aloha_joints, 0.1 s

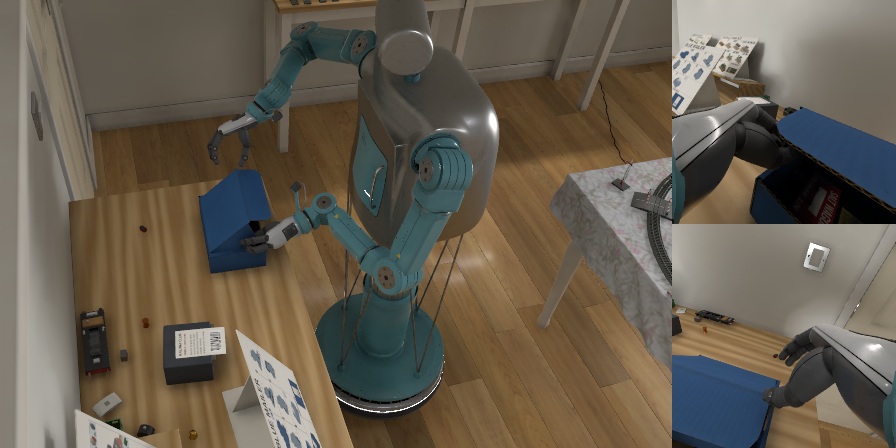R joints 40 65 -55 134 22 -56 91, 454 -194 199, 23 44 -87, 97 -18 16, 50, tips 15 14 124, 21 79 125, 4 79 126. L joints 18 10 -68 99 -57 -83 144, 451 18 98, 78 -37 -50, -52 -83 -20, 0, tips 19 -39 124, 22 -57 127, 4 -50 124. Torso joints 359. Base. Camera 689 1256 1453, -25 -66 -71, -95 29 7
[0.322, 0.177, -1.192, 1.732, -0.991, -1.454, 2.515, 0.00, 0.019, -0.039, 0.124, 0.022, -0.057, 0.127, 0.004, -0.050, 0.124, 0.700, 1.141, -0.955, 2.331, 0.391, -0.975, 1.592, 0.52, 0.015, 0.014, 0.124, 0.021, 0.079, 0.125, 0.004, 0.079, 0.126, 0.359, 0.000, 0.000, 0.000]

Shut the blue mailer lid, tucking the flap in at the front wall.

[0.322, 0.180, -1.193, 1.733, -0.986, -1.448, 2.515, 0.01, 0.018, -0.047, 0.121, 0.021, -0.046, 0.123, 0.004, -0.051, 0.125, 0.856, 0.986, -1.029, 2.314, 0.497, -1.198, 1.449, 0.52, 0.015, 0.015, 0.125, 0.021, 0.079, 0.125, 0.004, 0.079, 0.126, 0.359, 0.000, 0.000, 0.000]
